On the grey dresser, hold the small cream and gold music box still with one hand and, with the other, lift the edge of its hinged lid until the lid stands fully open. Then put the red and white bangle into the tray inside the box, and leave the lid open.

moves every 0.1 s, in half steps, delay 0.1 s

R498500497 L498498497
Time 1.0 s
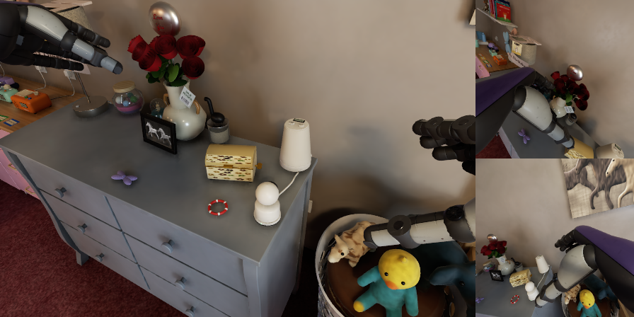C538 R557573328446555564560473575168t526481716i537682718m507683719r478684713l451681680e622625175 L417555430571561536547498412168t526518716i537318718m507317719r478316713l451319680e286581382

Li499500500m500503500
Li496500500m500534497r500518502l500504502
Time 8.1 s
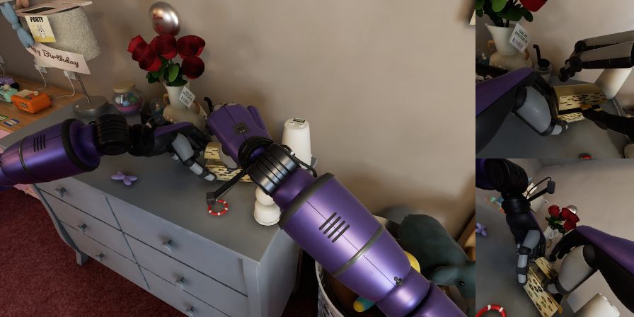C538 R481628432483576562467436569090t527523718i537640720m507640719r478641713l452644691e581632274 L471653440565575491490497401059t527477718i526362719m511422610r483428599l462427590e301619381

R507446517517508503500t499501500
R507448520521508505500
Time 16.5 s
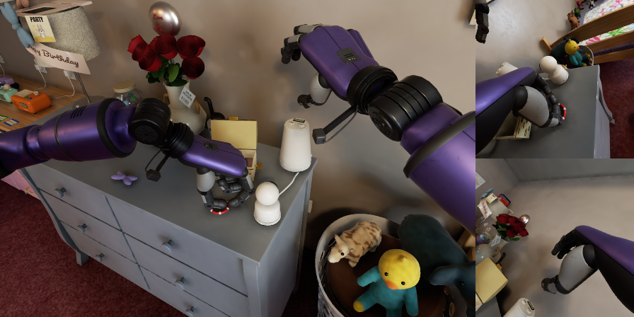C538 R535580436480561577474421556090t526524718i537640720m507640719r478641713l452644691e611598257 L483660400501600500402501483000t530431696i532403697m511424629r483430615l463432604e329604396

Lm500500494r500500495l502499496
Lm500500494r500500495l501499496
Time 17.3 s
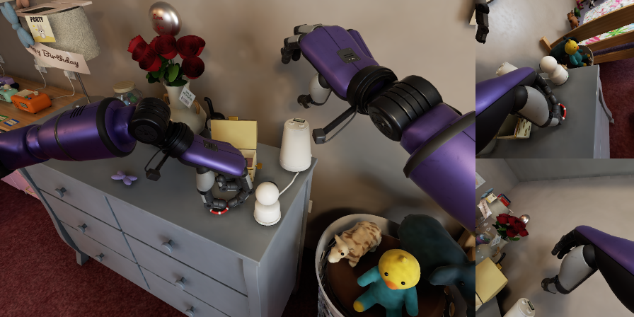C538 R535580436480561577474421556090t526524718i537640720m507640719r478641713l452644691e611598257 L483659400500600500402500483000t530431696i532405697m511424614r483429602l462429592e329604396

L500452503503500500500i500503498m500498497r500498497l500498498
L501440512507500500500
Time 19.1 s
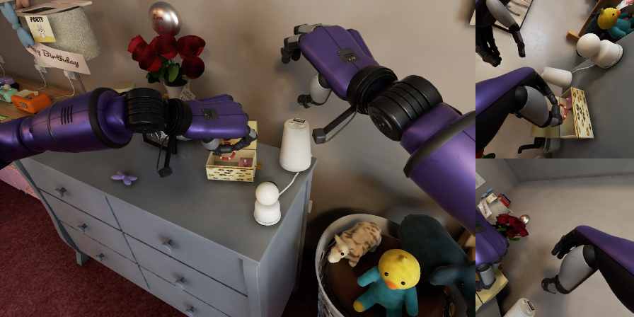C538 R535580436480561577474421556090t526524718i537640720m507640719r478641713l452644691e611598257 L489635438510584554404521484000t530431696i532405697m511421610r482425598l461426589e329598397

L495538513e505520497
L493548517e501526494
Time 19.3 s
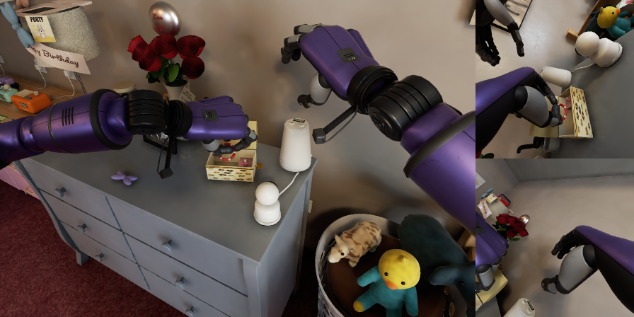C538 R535580436480561577474421556090t526524718i537640720m507640719r478641713l452644691e611598257 L489638439509584554404521484000t530431696i532405697m511421610r482425598l461426589e328598397

L493546515e501526494
L493538510e501526494
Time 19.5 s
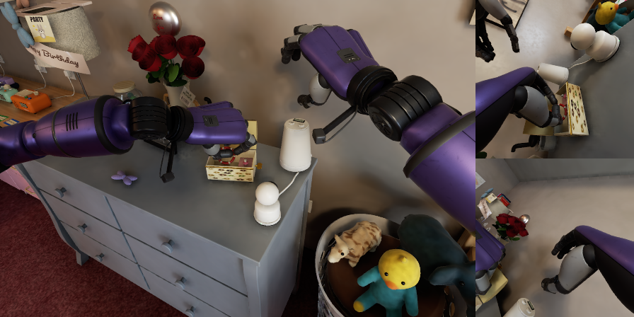C538 R535580436480561577474421556090t526524718i537640720m507640719r478641713l452644691e611598257 L488643441509584554404521484000t530431696i532405697m511421610r482425598l461426589e327601397

L494530509e505522497
L496524508e506514498
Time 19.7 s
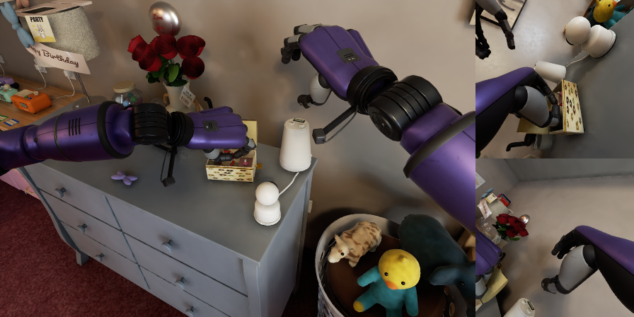C538 R535580436480561577474421556090t526524718i537640720m507640719r478641713l452644691e611598257 L488647442510584554404521484000t530431696i532405697m511421610r482425598l461426589e326603396

L495524506
L497512502
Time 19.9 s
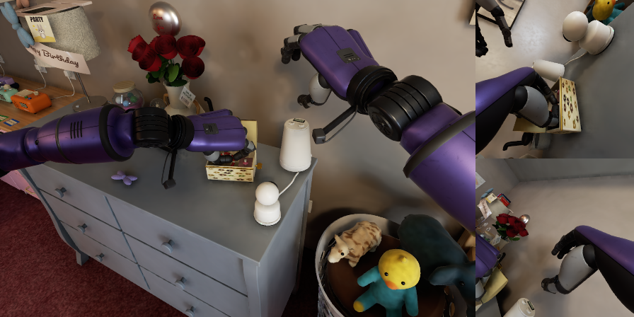C538 R535580436480561577474421556090t526524718i537640720m507640719r478641713l452644691e611599257 L488650443510584554404521484000t530431696i532405697m511421610r482425598l461426589e326604395

hold
hold
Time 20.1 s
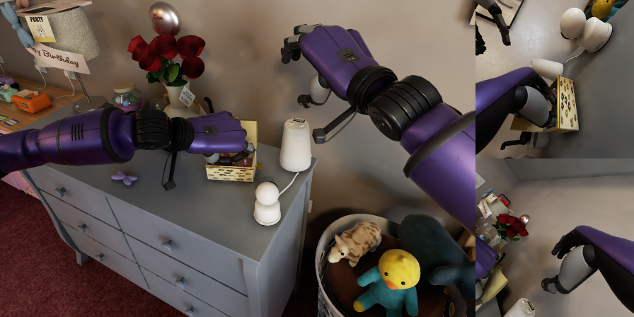C538 R535580436480561577474421556090t526524718i537640720m507640719r478641713l452644691e611598257 L487651444510584554404522484000t530431696i532405697m511421610r482425598l461426589e325604395

hold
Lt500496498i500502499
L500494497t500499500i500501500
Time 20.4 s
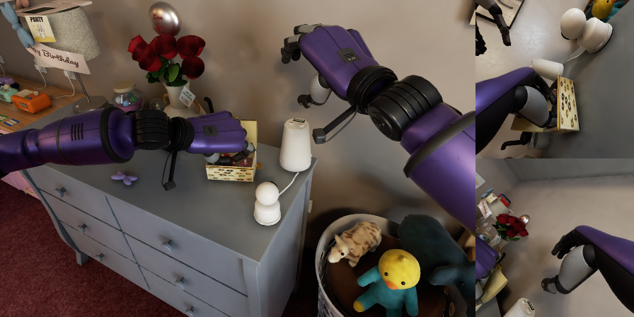C538 R535580436480561577474421556090t526524718i537640720m507640719r478641713l452644691e611598257 L487651444510584554404522484000t530431696i532405697m511421610r482425598l461426589e325604395

L504478492t500501500i500499500l500500501
L506460484t500502500i500498500l500500501
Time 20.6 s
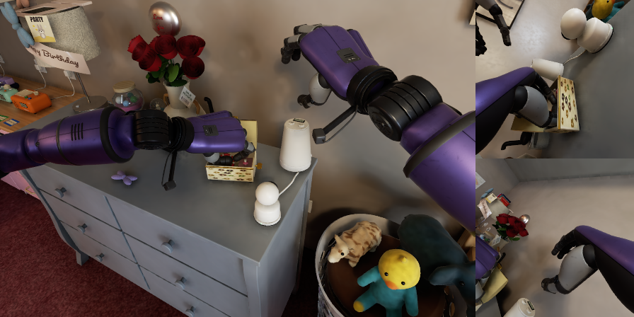C538 R535580436480561577474421556090t526524718i537640720m507640719r478641713l452644691e611598257 L487651444510584554404522484000t530431696i532404697m511421610r482425598l461426589e325604395

L507448478t500504500i500496500l501500500
L505446477t500504500l501500500
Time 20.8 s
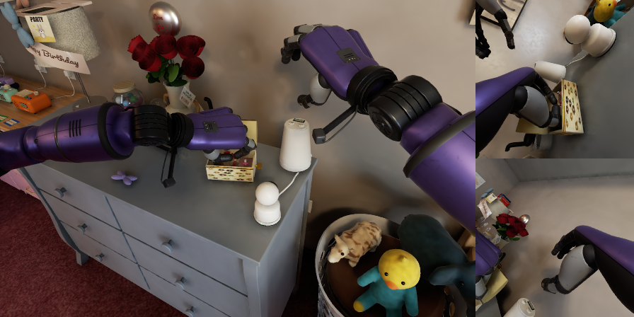C538 R535580436480561577474421556090t526524718i537640720m507640719r478641713l452644691e611598257 L488646442510584554404522484000t530432696i532403697m511421610r482425598l461426590e326603396

L503440473t500504500m500500501r500501501
L496432466t500504500i499497501m500502509r500500505l500501503
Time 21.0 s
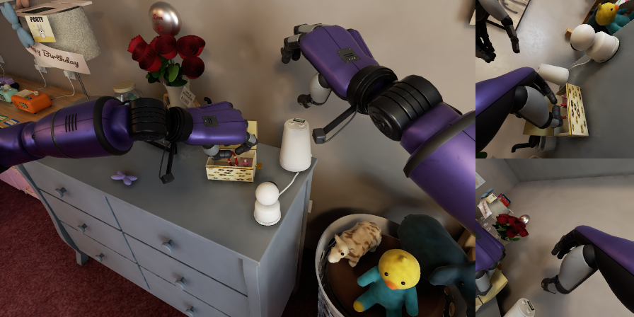C538 R535580436480561577474421556090t526524718i537640720m507640719r478641713l452644691e611598257 L489640439510584554404522484000t530435696i532401697m511421610r482425598l461426590e327601396

L483426456t500512501i498489501m500504513r500503510l502505506e506470508
L469422446t499519501i497481501m500504509r501502506l502506508e495462506
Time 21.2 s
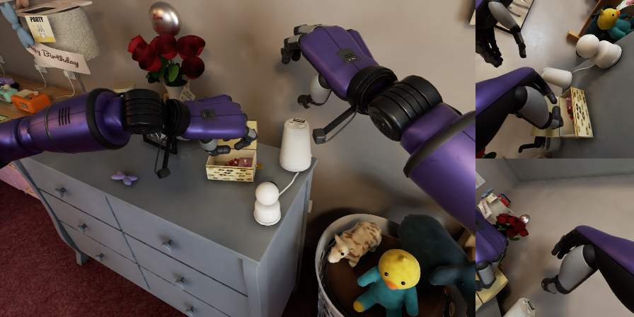C538 R535580436480561577474421556090t526524718i537640720m507640719r478641713l452644691e611598257 L488633436510583554404522484000t529437696i531399698m511423615r482425601l461427592e328598397

L457422442t498518509i495476516m500503507r501505507l501503508
L451428441t498516517i497485518m500499508r501502508l500500506
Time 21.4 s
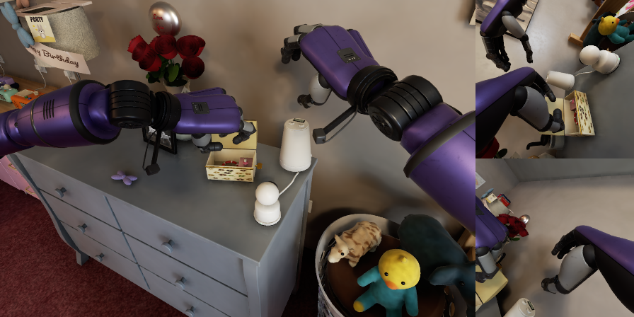C538 R535580436479561577474421556090t526524718i537640720m507640719r478641713l452644691e611598257 L484624430511583555404523485019t529450697i529386699m511425621r483428607l462432597e325594397

L450436443t497517518i499493513r500501508l500499505
L450442447t499509511i500496505r499500504l501500503
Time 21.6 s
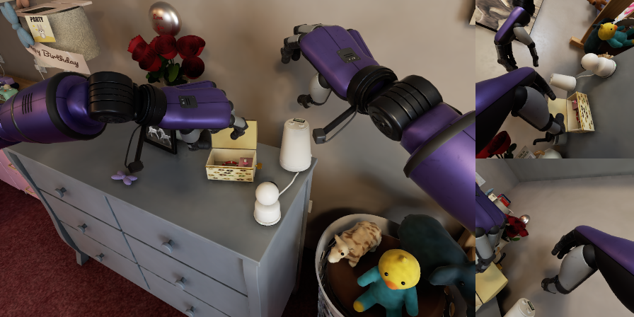C538 R535580436479561577474421556090t526524718i537640720m507640719r478641713l452644691e611598257 L479617424511583555404523485035t527461710i526373715m511425627r484430612l462432601e322590397

L459456456m499499502r499500502l501500502
L471468469
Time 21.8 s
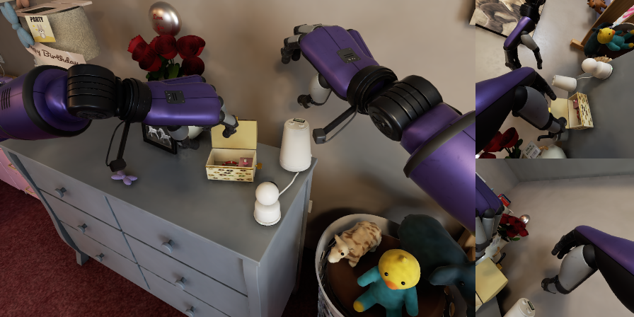C538 R535580436479561577474421556090t526524718i537640720m507640719r478641713l452644691e611598257 L474611418512583555404523485044t527468718i526371717m511424629r483430615l462432603e318587396

L485486486
L497496495t500500499
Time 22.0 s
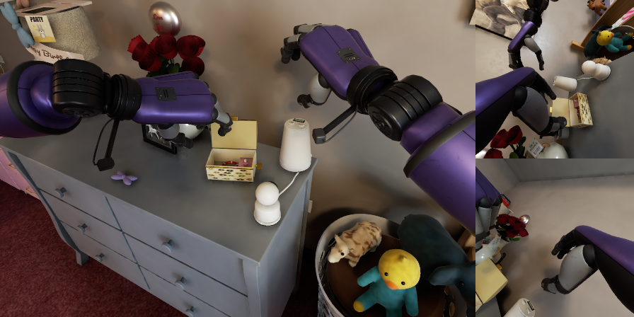C538 R535580436480561577474421556090t526524718i537640720m507640719r478641713l452644691e611598257 L472608416511583555404523485044t527467717i526370718m511424630r483430615l463432604e316586396

hold
L499498498
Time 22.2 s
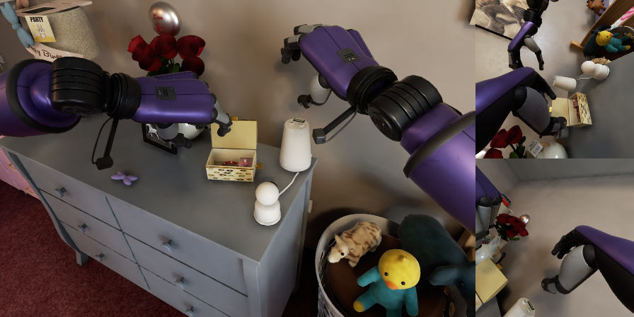C538 R535580436480561577474421556090t526524718i537640720m507640719r478641713l452644691e611598257 L471609416510583554404522485044t527467717i526370718m510424630r483430615l463431604e316585396

hold
hold
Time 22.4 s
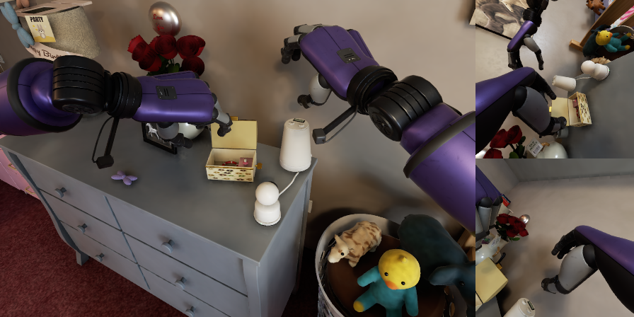C538 R535580436480561577474421556090t526524718i537640720m507640719r478641713l452644691e611598257 L471609416510584554404522484044t527466716i526370718m510424630r483430615l463431604e317585396

hold
hold
